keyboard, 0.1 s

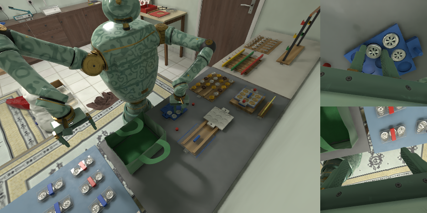R -367 526 343, 0 100 0, -73 0 -68, 110. L 78 721 631, -1 100 0, -100 -1 3, 32. Base. Camera 741, -4 73 68, 100 6 0

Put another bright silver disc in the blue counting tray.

L> f1 x3
